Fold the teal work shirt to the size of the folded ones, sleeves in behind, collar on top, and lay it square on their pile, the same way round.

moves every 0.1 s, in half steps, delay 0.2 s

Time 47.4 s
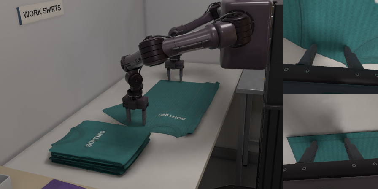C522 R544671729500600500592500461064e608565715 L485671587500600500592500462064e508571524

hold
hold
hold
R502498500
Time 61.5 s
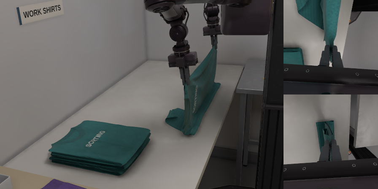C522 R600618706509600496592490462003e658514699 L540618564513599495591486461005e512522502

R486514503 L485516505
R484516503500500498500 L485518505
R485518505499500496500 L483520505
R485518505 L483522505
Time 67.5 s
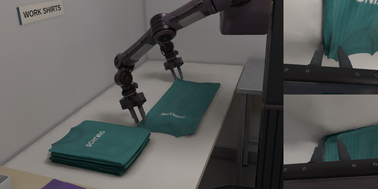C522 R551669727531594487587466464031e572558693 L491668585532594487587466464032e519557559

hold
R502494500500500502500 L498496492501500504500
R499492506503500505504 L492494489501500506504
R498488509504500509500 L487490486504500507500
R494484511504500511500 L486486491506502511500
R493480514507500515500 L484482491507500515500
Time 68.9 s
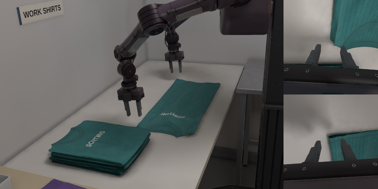C522 R547659734509599496592490462045e596544711 L483659583510599496591490461045e508544533

R511466484504500507505 L518468498503500505506
R511470485 L518472498501500506500
R511474485501500504500 L518476498501500504500
R508484490 L512484500
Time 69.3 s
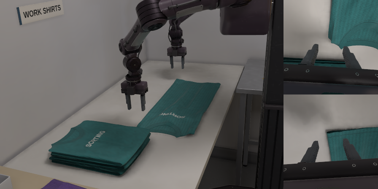C522 R549651731502600499592498462057e607538714 L486651583502600499592498461058e507539526

hold
hold
hold
R499498484500494500505 L515500503500492500504
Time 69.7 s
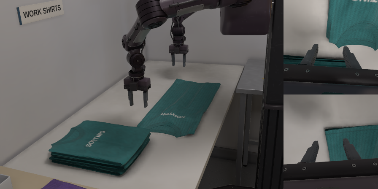C522 R550647730500600500592500462057e611536714 L489647583500600500592500461058e507537523

R495498473500488500510 L528500509502484502510
R491498467500484500500 L533498512502480502500
R491498465502482500516 L533498512500480500516
R489498464502480500500 L538500515500480498500
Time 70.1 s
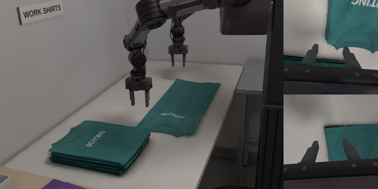C522 R549647727500600500594500466057e610536714 L491647584500600500594500466058e507538523

R489498464500480500514 L538500517500478500506
R488500462500478500500 L540500518500478500500
R487500458500476500504 L542502518500478500504
R487500456500476500500 L543500520500476500500
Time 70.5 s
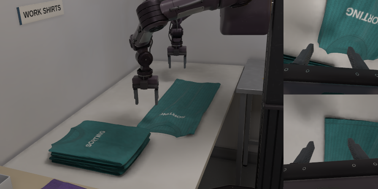C522 R547647720500600500598500480080e609537714 L499647588500600500598500482080e508540524

R487500454500476500500 L545500520500474500500
R487500454500476500500 L547502521500474500500e502514522
R486500452500474500500 L546502524500474500500e503514524
R486500452500474500500 L548502525500474500500e503516526
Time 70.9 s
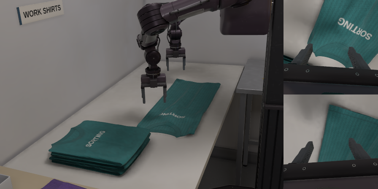C522 R544648710500600500600500498084e606538714 L508648592500600500600500501084e508544527

R486500452500474500500 L548502525500474500500
R486500450500474500500 L548502525500472500500
R485502448500472500500e470504494 L552502526500472500500
R485502448500472500500e466502493 L550502527502472500500
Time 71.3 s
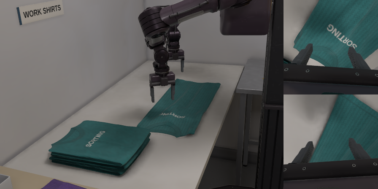C522 R540648700501600500598499518084e602540713 L518649598500600500598500521084e509548532

R485502446500472500500 L551502529502474500500
R485502446500472500500 L553502530500474500500
R485502446500474500500 L553504532500472500500
R487504445500474500500 L553504532500472500500
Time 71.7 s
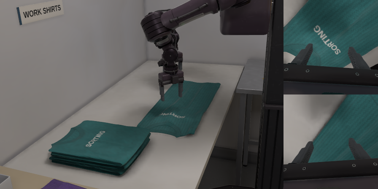C522 R537649689501600500592499539084e596541711 L529649605500600501591500541084e511553538

R487506444500472500500 L553506532500474500500
R487506444500472500500 L553506530500474500500
R487506445500472500500 L553506532500474500500
R488508449500474500500 L549508531500476500500
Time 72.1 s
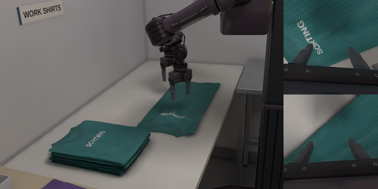C522 R533650677501600500582499557084e589543709 L541651613500600500581500559084e516558547

R488508451500476500500 L547508529500478500500
R488508451498476500500 L545508530500478500500
R489510453498476500500 L542510528502478500500e524512536
R490512459500478500500 L538512525502478500500
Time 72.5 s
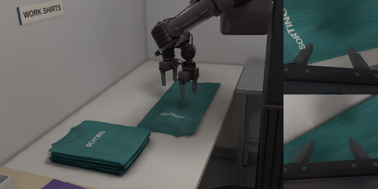C522 R530653666501600500569499573084e581546705 L552652620500600500568500573084e521564556

R489512464500480502500 L533510524500480500500
R489510467500480502500 L531510522500482500500
R492512471500482500500 L528514519500482500500
R493518473500484500500 L524520516500484500500
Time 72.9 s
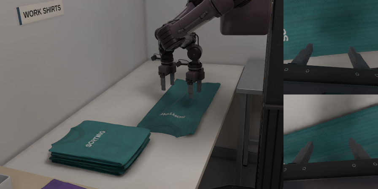C522 R527655657500600500555500584084e575549700 L560655626500600500555500584084e527567563

R493526477500486500500 L519524515500486502500
R494530481500488500500e477510476 L517528513502486502500
R495528483500490500500 L515530511502488500500e524518505
R496514489500494502500 L509518506e517516503
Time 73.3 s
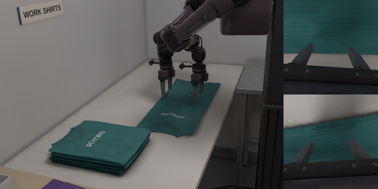C522 R525660652500600500544500590084e571552696 L565659631500600500544500590084e533570568

L504504499500498500500
L502498498
hold
R500500498 L502500498
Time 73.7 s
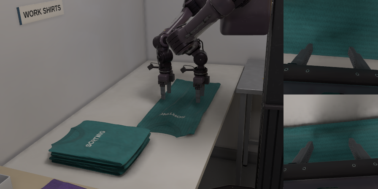C522 R524664650500600500539500592084e568553694 L567664632500600500539500592084e536573568

R500510498 L500510498
R502522498502498500500 L499522496e511512494
R504526499 L501526496e515518491
R504524499 L503526495e513514493
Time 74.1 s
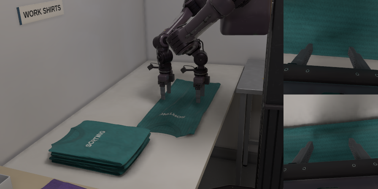C522 R524665650500600500539500592084e568554693 L567665633500600500539500592084e537573568

L502514498e508508498
R502502498
hold
hold
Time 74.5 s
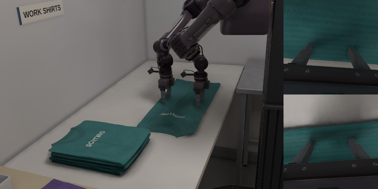C522 R525670650500600500538499592084e568556691 L567670632500600500539500592084e539576567

R500498498 L502500498
R500500498 L502502498
R502502498 L502504498
R504504497 L502506498
R502504498 L502506498
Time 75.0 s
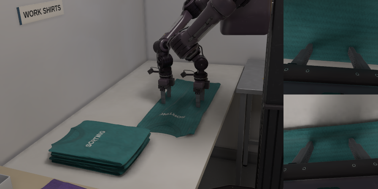C522 R524670650500600500539499592084e568556691 L567670632500600500539500592084e539576567

L502506498
R502500498 L502506498
R502502498 L502504498
L502504498
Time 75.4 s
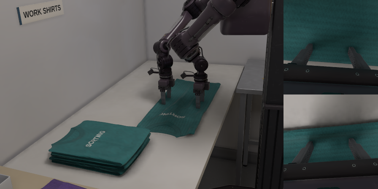C522 R524671650500600500539499592084e567556691 L567672632500600500539500592084e540577567

R502502498
R502502500 L502502498
R502504500
R502504500 L502502498
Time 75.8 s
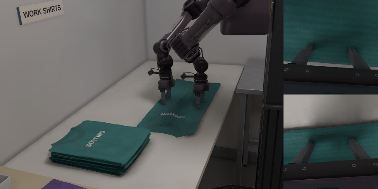C522 R524672650500600500539499592084e567557690 L567673632500600500539500592084e540577567

R502504498 L502504498
R502502498500500500490 L502504498500500500490
R502502500500500500490 L502502498500500500490
R502502500500500500490 L502504498500500500490
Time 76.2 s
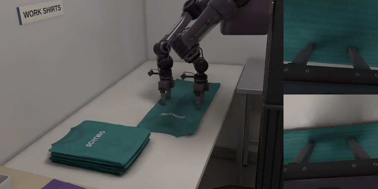C522 R524673650500600500539500592084e567557690 L567673632500600500539500592084e540577567

hold
R502504498
L499504496500500500503
R502502500500500500495 L499504496500500500494
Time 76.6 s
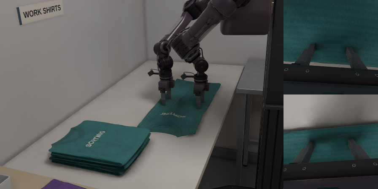C522 R524673650500600500538500592074e568557690 L567673633500600500539500592074e541577567

hold
R502504500
hold
hold
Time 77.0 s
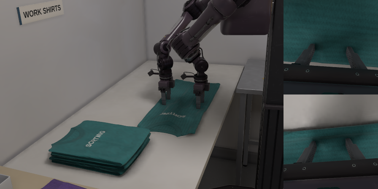C522 R524673650500600500538500592069e568557690 L567673633500600500539500592074e541577567

hold
R502504500500500500492 L499504496500500500493
hold
hold
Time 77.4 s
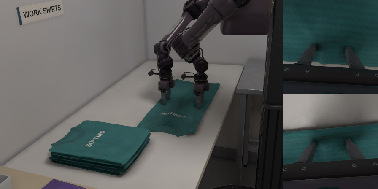C522 R524673650500600500538500592069e568557690 L567673633500600500539500592062e541577567

hold
hold
hold
R504504497502500500493 L501504496500500500492
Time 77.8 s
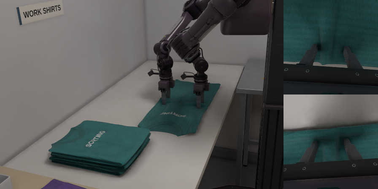C522 R524673650500600500538500592061e568557690 L567673633500600500539500592062e541577567

hold
hold
hold
R504504499500500500493 L499506496500500500493
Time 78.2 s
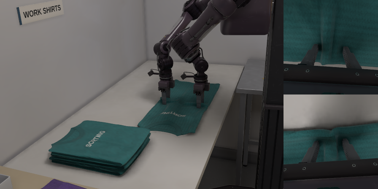C522 R524673650500600501538500592055e567557690 L567673633500600500539500592054e541577567

hold
L499504496
hold
R502504500500500498492 L499504496500500500493
hold
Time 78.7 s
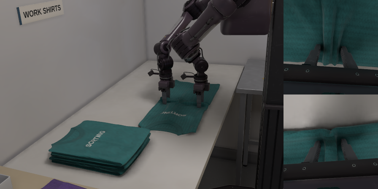C522 R524673650499600500538500592048e568557690 L567673633500600500539500592047e541577567

hold
hold
R502504500500500500493 L499504496500500500492
hold
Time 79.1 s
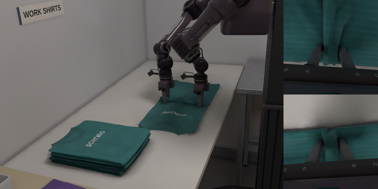C522 R524673650500600500538500592040e567557690 L567673633500600500539500592041e541577567

hold
hold
R504504499502502500492 L501504496500500500493
hold
R504504497500500500500
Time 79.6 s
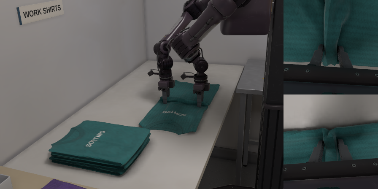C522 R524673650500600500538500592027e567557690 L567673633500600500539500592027e540577567

L499506496
R504504499500500500493 L499504496500500500492
hold
R502506500500500498492 L499506496500500500492
hold
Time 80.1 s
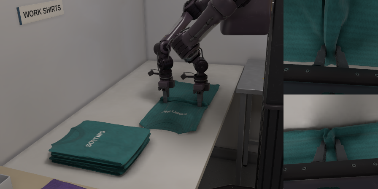C522 R524673650500600500539500592020e568557690 L567673633500600500539500592020e540577567

R504504497500500500493 L499504494500500502493
R502504498500500500493 L499504494500500500493
R502506498500500500495 L501506496500500500495
R504506497502500500495 L501506496500500500495
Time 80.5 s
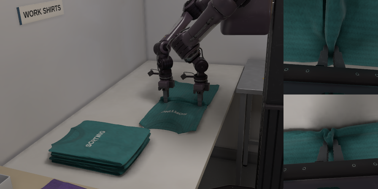C522 R524673650500600500539500592009e568557690 L567673633500600501539499592010e540577567

R504504497 L501504496500500500495
hold
hold
hold
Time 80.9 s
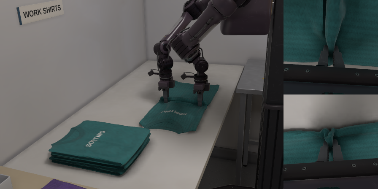C522 R524673650500600501539499592008e567557690 L567673633500600501539499592009e540577567

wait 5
R500496492498500500500 L496496489498500500500
R499488486 L492488481e495504485
R497482484500502500500 L492482479498502500500e493508477
R495478483 L494480479e491506477
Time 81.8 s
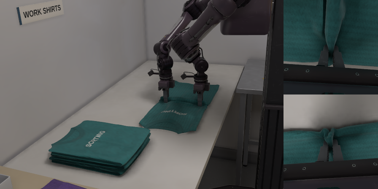C522 R524672650500600500539500592008e568557690 L567672632500600500539500592009e540577566

R495478483500502500500 L492478479500502500500
R495476485500504500500 L492476479500502500500
R493474483 L492474479500502500500
R493474483500502500500 L491476477500504500500
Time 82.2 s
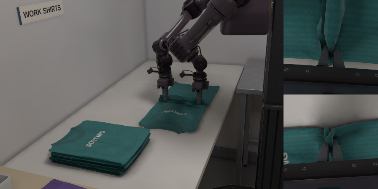C522 R523668647500600500540500592008e567556690 L565668628500600500540500592009e538578561

R492474481500504498500 L489474478
R492472479 L489472478500502500500e477484488
R490472480502504500500 L489472474500504500500e475482489
R490472480 L489472474500504500500
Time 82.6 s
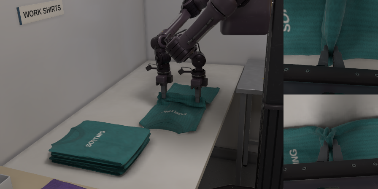C522 R521663643500600499543501590008e565555690 L562663624500600500542500591009e534577557

R492470479500504500500 L489472474500504500500
R491468477500504500500 L488470472498504500500e475478487
R491468477500504500500 L486468472498504500500e465466491
R489468478500506500500 L486468472500506500500e463462489
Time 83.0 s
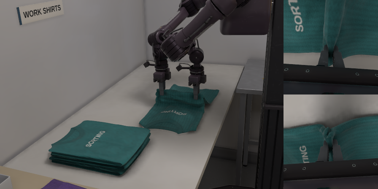C522 R519657639500600499545500589008e563553688 L560656618500600500545500589009e529575552

R489468478500506500500 L486468470500506500500e465460487
R489466478500504500500 L485468468498504500500e465456489
R489466476500504500500 L485468468498504500500e467456488
R487466476500506500500 L485466468498506500500
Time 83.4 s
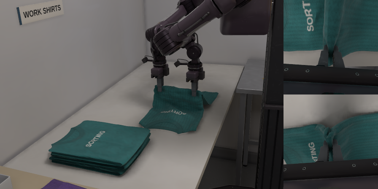C522 R516650635500600499548501588008e560551686 L556649612500600500548500588009e521567550

R489466476500506500500 L483466467498506500500
R489466474498506502500e481478487 L481466467498506500500
R487464476498506502500e477466486 L482466469498506502500e478470474
R487464476498508500500e475464485 L481466467498506502500e479462478
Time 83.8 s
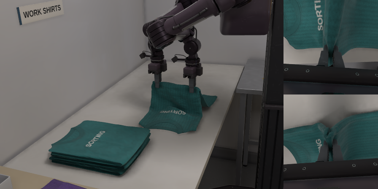C522 R513642630500600499551501586008e557549684 L552642606500600499552501586009e516559546

R487464476498508500500e478466484 L481466467498508500500e479458476
R487464476498506502500e483474485 L481464467498508500500e482456479
R487464476498506502500e485482487 L481464467496508503500e482454479
R489464478498508500500e485476487 L483464467496508503500e484452481
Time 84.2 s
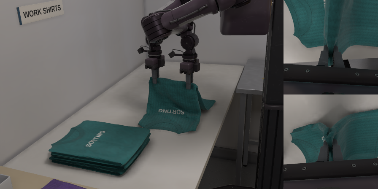C522 R510636625499600497555503583008e552541682 L548636599499600498555502583009e511552540

R489464478498510500500e485468485 L484464469496508503500e482444479
R489464478498510502500e487472486 L481464467496508503500e485442478
R487462478498508502500e487470486 L479462467496508503500e489442478
R487462476496508503500e487466486 L479462467496508503500e491438475
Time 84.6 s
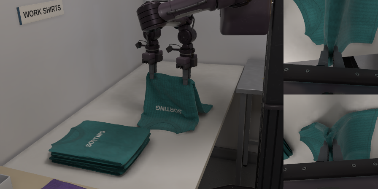C522 R507627619498600496560505580008e549536679 L543627592497600496560505580009e507541536

R487464478496510503500e489474488 L479464465496508503500e495432473
R489462478496510503500e492480489 L479462465496510503500e496434472
R489462478496510503500e494476489 L479462467496510503500e503438475
R489462478496510503500e491468487 L479462467496510503500e507436476
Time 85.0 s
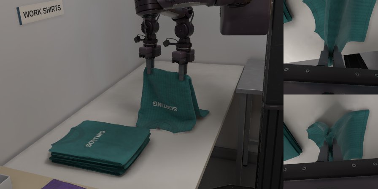C522 R504619615495600494565508575008e547529677 L538619584495600494565508576009e506527531

R490462480497512505500e492472489 L479464467495512503500e510436478
R490464482497512505500e496472491 L478464470495512503500e512440477
R491464485495512505500e498468492 L478464472495512505500e514440477
R493464487495512505500e499474496 L478466474495512505500e516440478
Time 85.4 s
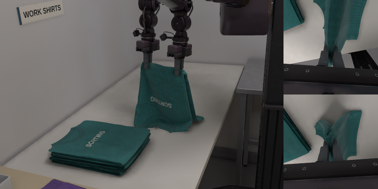C522 R501612610493599492570511571008e546523674 L533612578492599492570511571009e507513525

R496468493497514505500 L479466478495514505500e519446482
R497468495497514505500 L480466480495516505500e518456478
R497468496495516505500 L478468482495516505500e516468476
R498468498495518505500e505478507 L478470484495516505500e516464478
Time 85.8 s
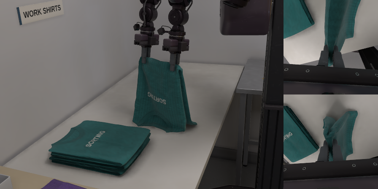C522 R499604607488599490577516562008e546517674 L527603571488599489576516562009e510500520

R500470502497520505500e507468503 L476470484497518507500e523460481
R505470503497520507500e507476505 L475470485497522507500e522466477
R507470503497522507500 L475470485495524507500
R505472503497524507500 L475472487495522507500
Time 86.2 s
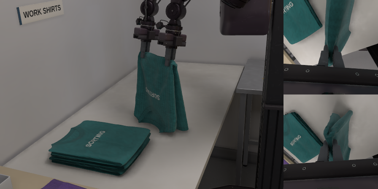C522 R497597606483598489583520551008e547512675 L522597567483598489583521552009e515491515

R507474503497524507500 L471474489497524507500
R507474505497524507500 L469474490497524507500
R507474505497524507500e507478503 L472474491496524509500
R509476502498524509500e508466498 L472476493498524509500
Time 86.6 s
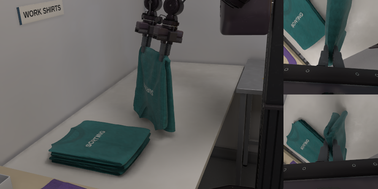C522 R498592607477597490589525538008e549510677 L516592564477597490589525538009e519488509

R511478504498524509500e506476499 L473478495498524509500
R511478504498524509500e504484499 L473478497498524509500
R509480504498524509500e505474493 L474480501498524511500
R509482504500522508500e504470487 L474482501500522510500
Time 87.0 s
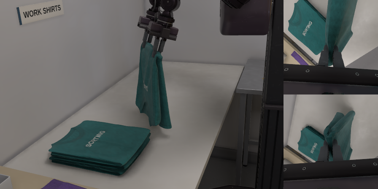C522 R499587607470595493593531521008e550505677 L509587562470595493593531521009e523486502

R509482504500522510500e501476485 L476482501500522510500
R509482502500522510500e503470485 L474482501500522510500
R510486500500522510500e504464477 L474484503500522510500e507518472
R509486502500522510500e504462471 L476484505500522512500
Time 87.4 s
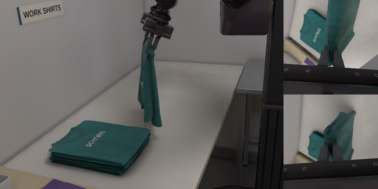C522 R501582608462592499592538502008e551499675 L502582562461592499592539502009e526487497

R509486502500522510500e505458466 L476486505500522512500
R509486502502522512500e505458462 L477486507500522512500
R510488500502520512500e502466459 L479486508502520510500
R510488500502520510500e501476463 L479488508502520510500
